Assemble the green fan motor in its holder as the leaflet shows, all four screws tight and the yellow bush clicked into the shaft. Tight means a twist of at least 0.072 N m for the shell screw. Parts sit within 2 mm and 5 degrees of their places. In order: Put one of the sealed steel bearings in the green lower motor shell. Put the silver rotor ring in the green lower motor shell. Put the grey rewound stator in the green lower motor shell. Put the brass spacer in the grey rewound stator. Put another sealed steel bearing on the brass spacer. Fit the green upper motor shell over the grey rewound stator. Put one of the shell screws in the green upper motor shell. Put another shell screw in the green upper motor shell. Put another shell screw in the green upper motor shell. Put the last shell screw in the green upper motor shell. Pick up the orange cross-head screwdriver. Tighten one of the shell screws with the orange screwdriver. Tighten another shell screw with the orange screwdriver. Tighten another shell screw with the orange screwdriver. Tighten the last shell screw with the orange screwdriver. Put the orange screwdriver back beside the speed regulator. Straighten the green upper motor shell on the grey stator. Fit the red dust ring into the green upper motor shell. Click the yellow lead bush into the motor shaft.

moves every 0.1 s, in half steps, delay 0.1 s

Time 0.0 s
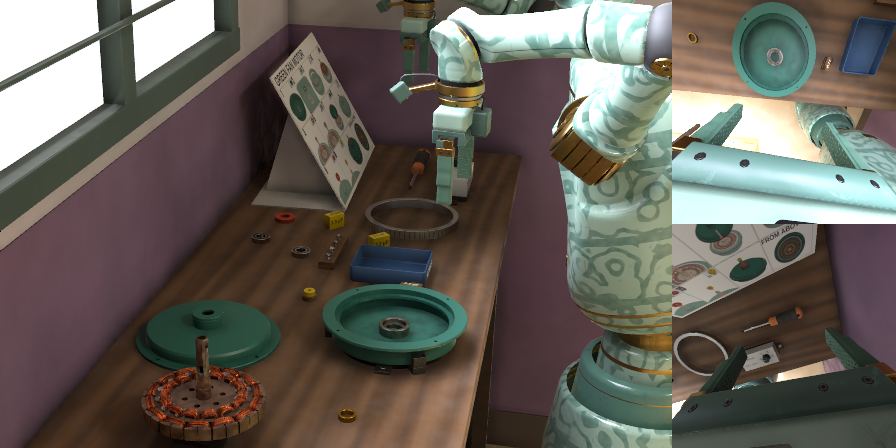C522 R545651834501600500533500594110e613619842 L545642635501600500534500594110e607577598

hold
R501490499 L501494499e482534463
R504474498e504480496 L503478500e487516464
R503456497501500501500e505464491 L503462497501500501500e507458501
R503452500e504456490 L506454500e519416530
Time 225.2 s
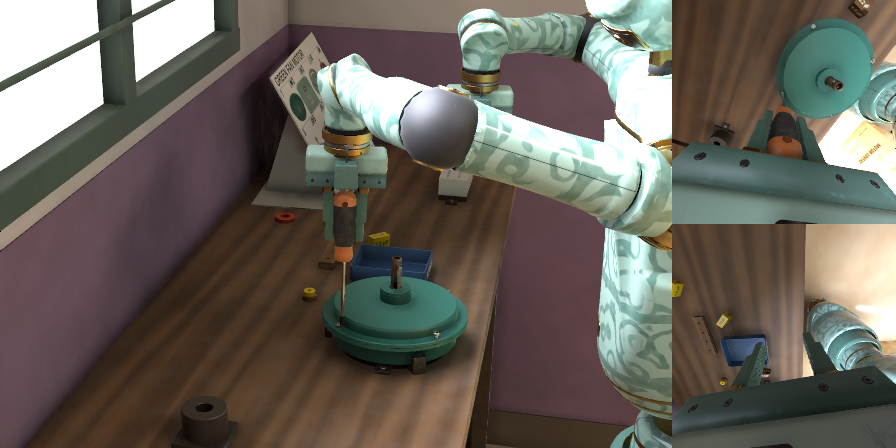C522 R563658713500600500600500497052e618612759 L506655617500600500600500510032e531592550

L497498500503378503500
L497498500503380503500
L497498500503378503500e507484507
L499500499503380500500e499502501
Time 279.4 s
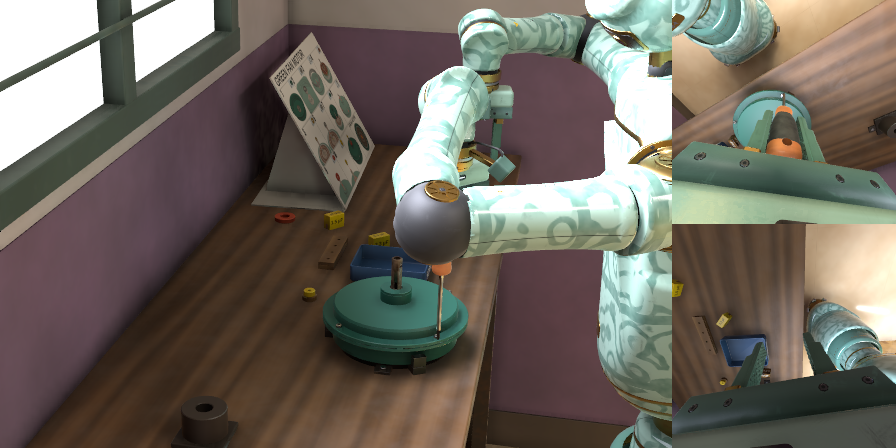C522 R563658713500600500600500497052e618613759 L540656607500600499413500450032e529618539

Le501514499
hold
L501500501
L501500501501500501500
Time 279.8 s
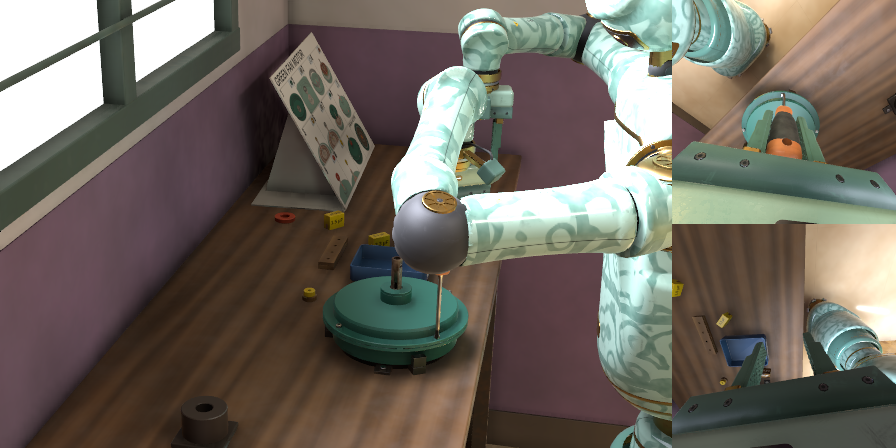C522 R563658713500600500600500497052e618612759 L540656607500600499408500462032e529620539

L500500503501506501500
L500500503503522500500e500504500
L499500504501562499500e500506500
L498500506500592500500e499506501
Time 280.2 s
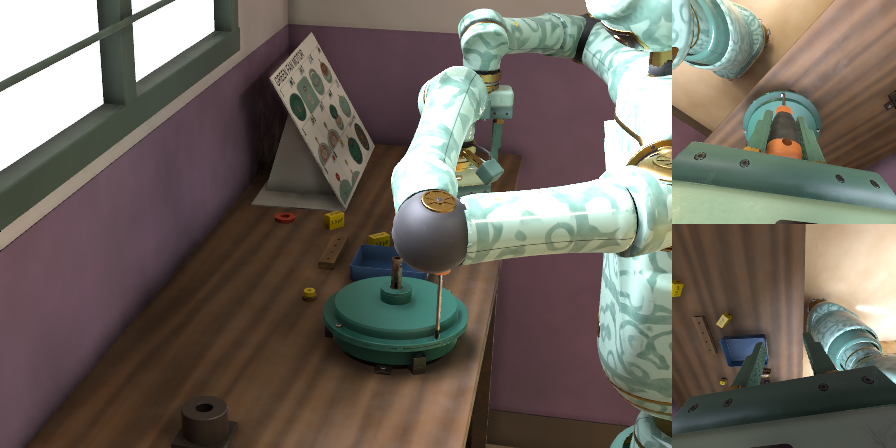C522 R563658713500600500600500497052e618613759 L540656607500600499405500468032e529620539

L498500506501568501500
L499500504503526500500
L499500501
hold
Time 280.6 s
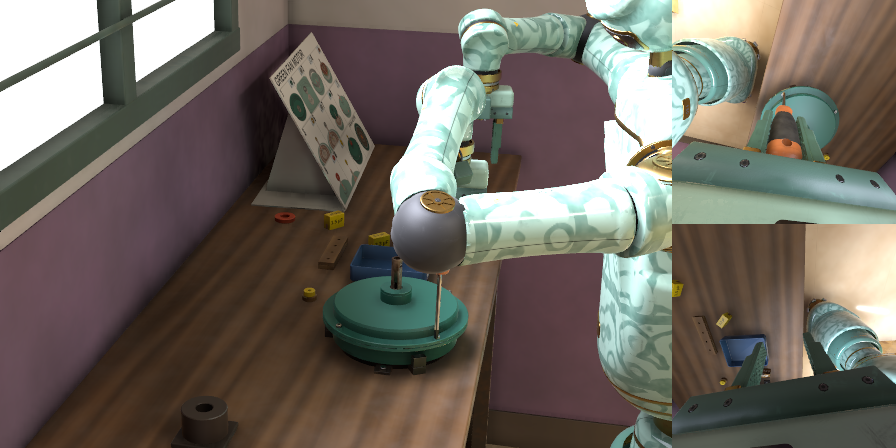C522 R563658713500600500600500497052e618613759 L539656608501600499401501512032e528620540

L501500501503492503500
L503496500503450503500
L505492497503404503500
L507492495503382503500
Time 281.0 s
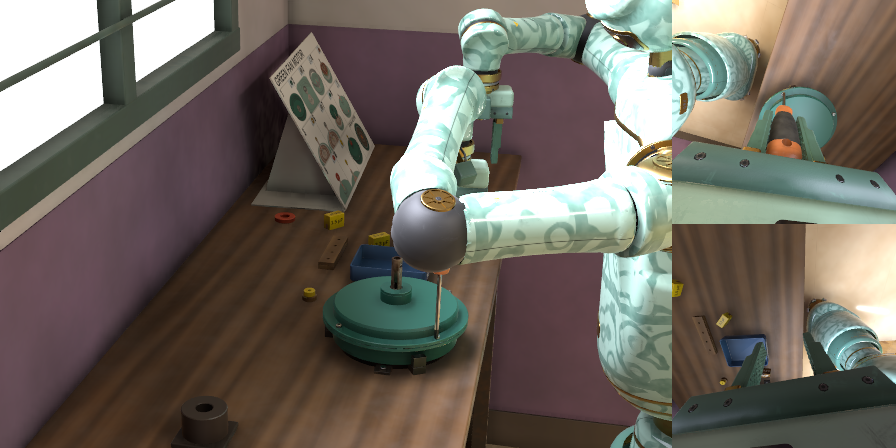C522 R563658713500600500600500497052e618613759 L539656608500600499400500498032e528619539

L508494497503378500500
L508496497503380500500
L507498498501376501500
L507498501501378501500
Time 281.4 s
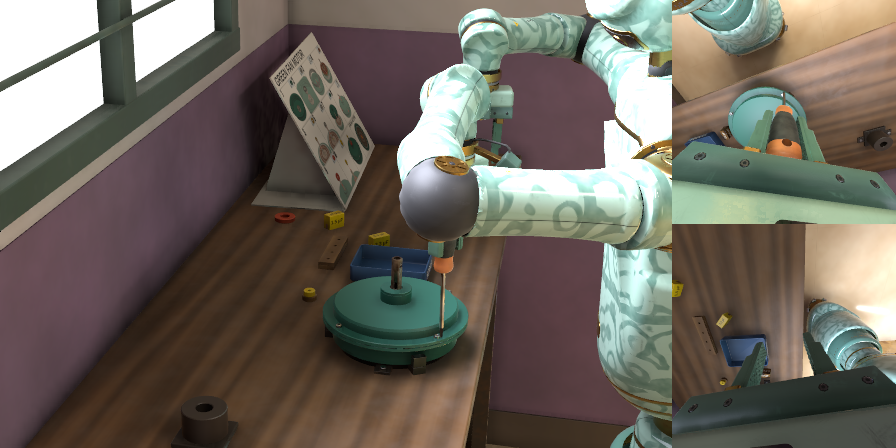C522 R563658713500600500600500497052e618613759 L541655607500600500438500422032e530608536

L507498504501378501500
L507498504501378501500
L504498504501376501500
L502498504501378501500
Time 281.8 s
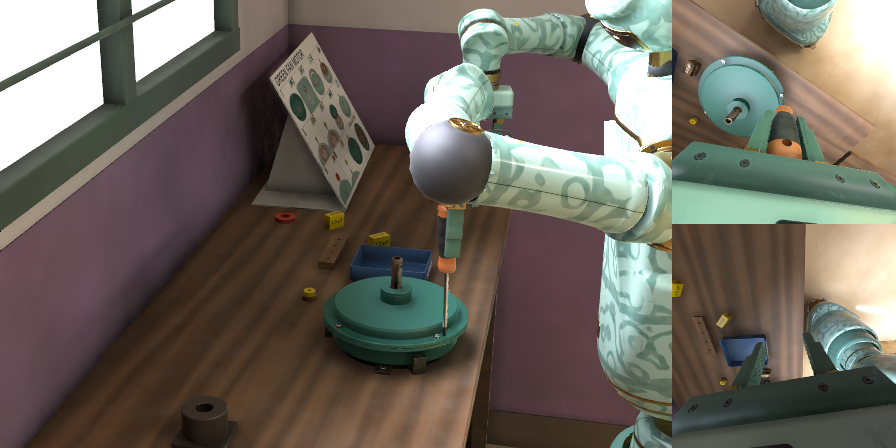C522 R563658713500600500600500497052e618613759 L542655608500600500523500403032e533597537

L500498506503380500500
L500498506503376500500
L500498506501378501500
L498498506501376501500
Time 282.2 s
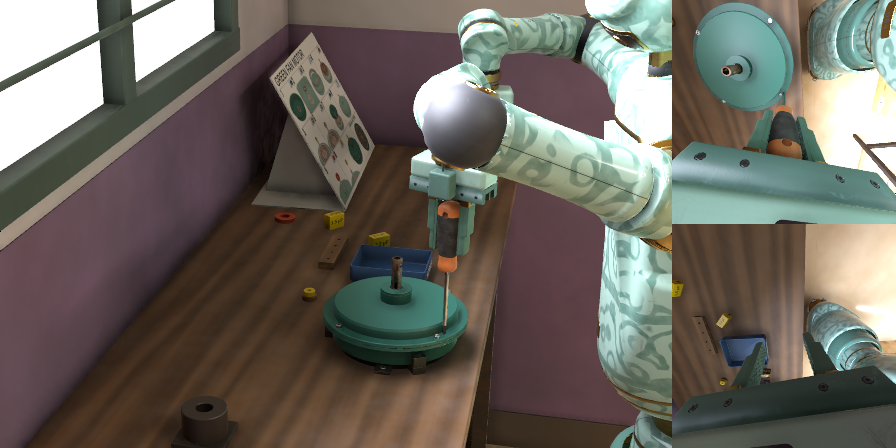C522 R563658713500600500600500497052e618613759 L542655609501600500590499457032e536587538

L496496504501376501500
L495496503501378501500
L494498500501378501500
L493500499503380503500e522464511
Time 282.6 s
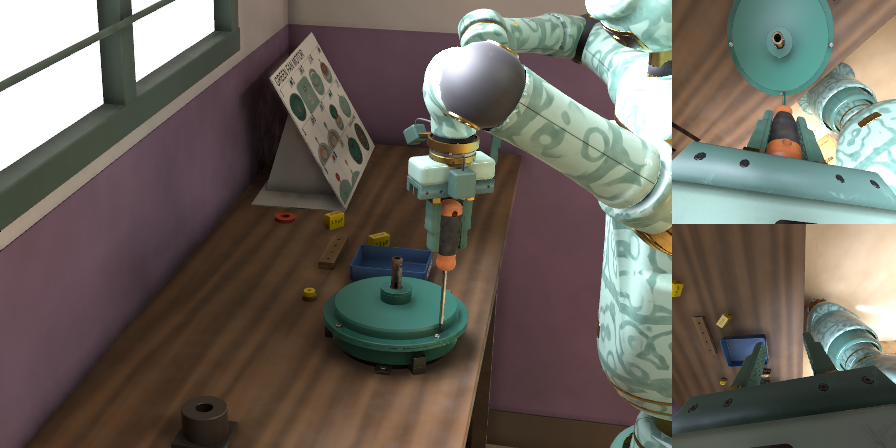C522 R563658713500600500600500497052e618612759 L541655610501600500590500545032e541577542

L494502498503380503500e515478508
L494506498503392503500e504494501
L494510498500410503500e499500501
L493510496500440503500e496506502
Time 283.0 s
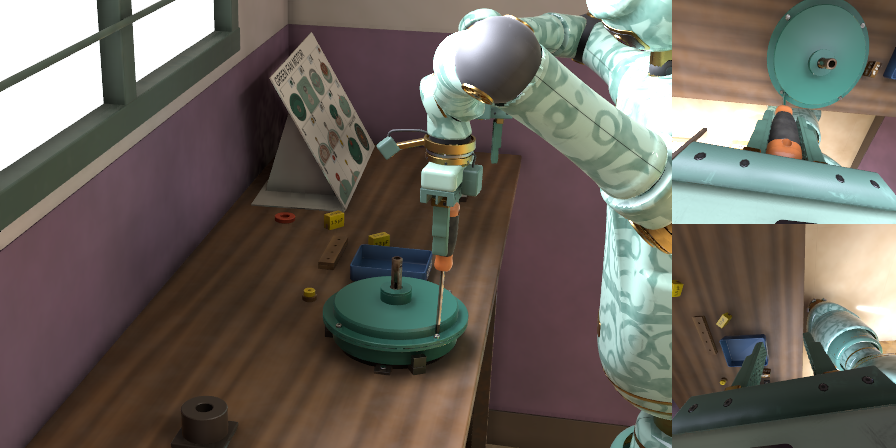C522 R563658713500600500600500497052e618612759 L540655610501600501526499597032e544572544

L497506497499478504500e493510499
L501506499499532504500
L503506500499582501500
L504506501497610500500
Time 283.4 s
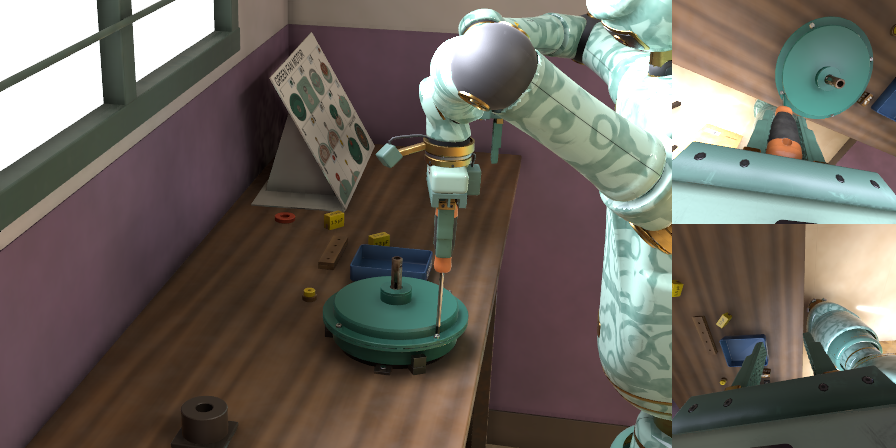C522 R563658713500600500600500497052e618612759 L540656610500600501508499600032e542574543

L504506501497612500500
L504506501499574499500
L503506500501532499500
hold
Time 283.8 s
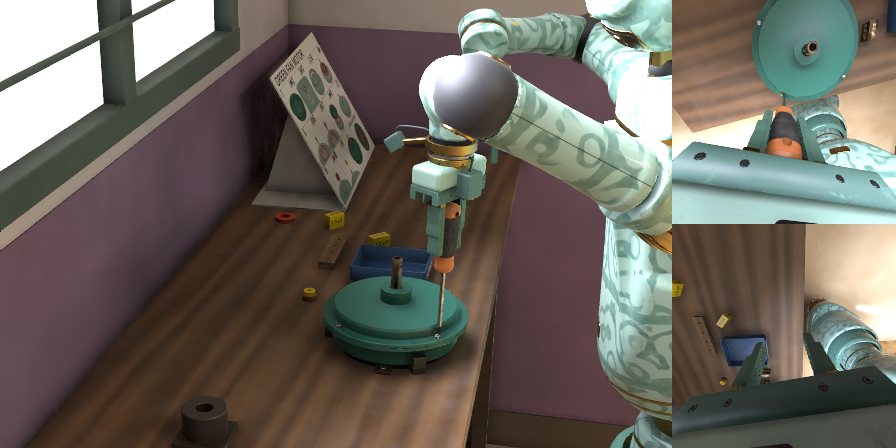C522 R563658713500600500600500497052e618612759 L541656610500600500569500572032e538581541

hold
L503506500500520500500
L504506498499544499500
L505508497499578499500
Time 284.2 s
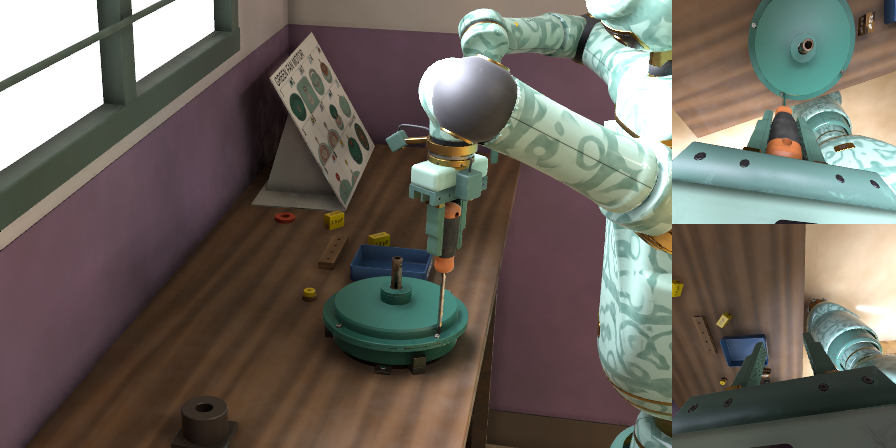C522 R563658713500600500600500497052e618612759 L541656610500600500574500567032e538582541

L508508497500598497500
L505508497500572497500
hold
L501508499499508499500
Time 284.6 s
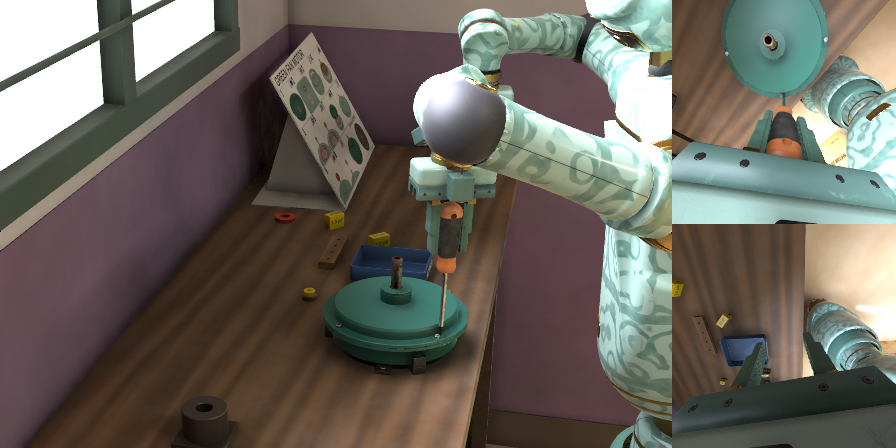C522 R563658713500600500600500497052e618612759 L542656610499600501598501519032e535588539

hold
L503508497499506499500
L503508497499516499500
L503508497499532499500
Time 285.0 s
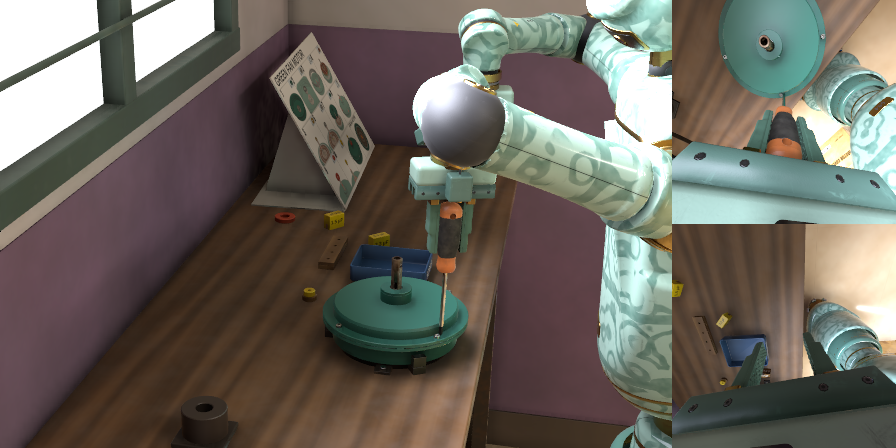C522 R563658713500600500600500497052e618612759 L542656610499600500599501516032e535588539

L504508496497570497500
L505508494497596497500
L505508494497572497500
L503508497499530499500
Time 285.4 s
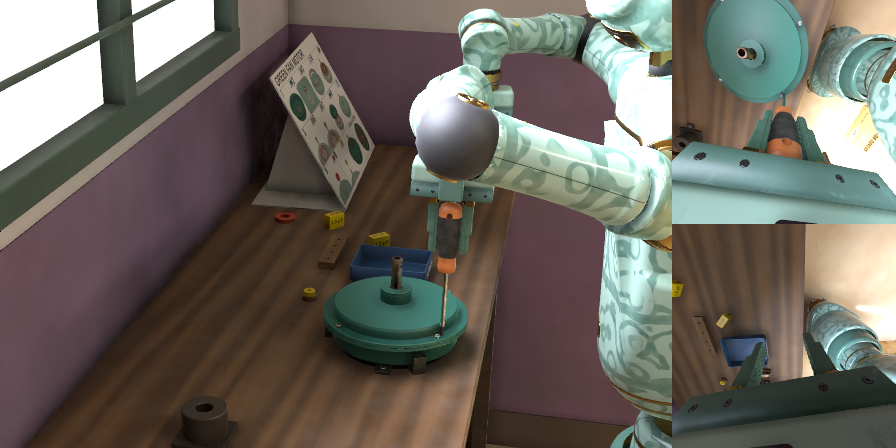C522 R563658713500600500600500497052e618612759 L542656610499600500596501473032e534593538

hold
hold
L501508496499522499500
L502508494499548499500
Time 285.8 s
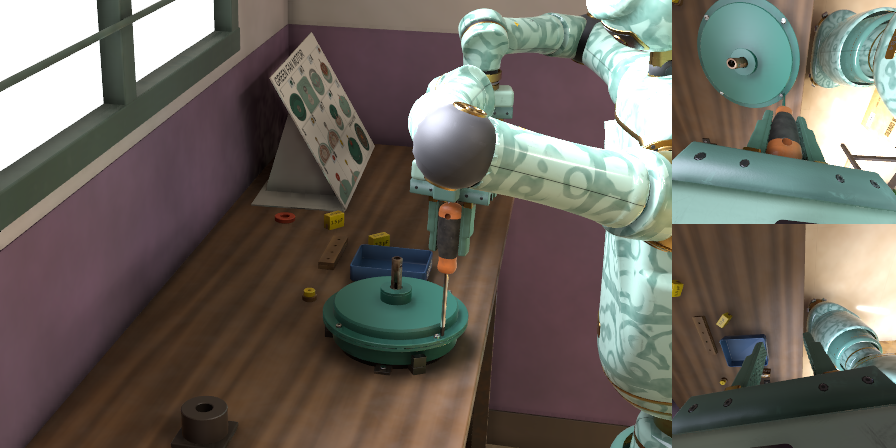C522 R563658713500600500600500497052e618612759 L542656610499600500592501461032e533594538

L501508493497582497500
L501508493497602497500
L500508494497572497500
L501508496499530499500
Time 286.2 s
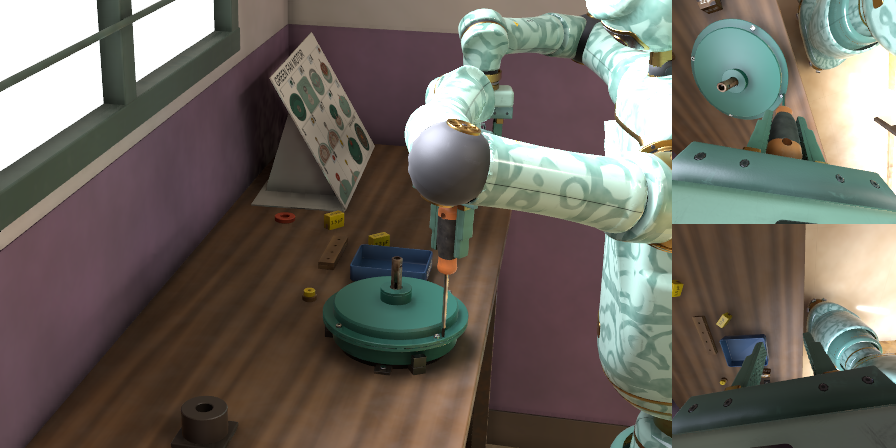C522 R563658713500600500600500497052e618612759 L542656609500600500562500421032e532600537

hold
hold
L500508497497518500500
L501508496497540500500
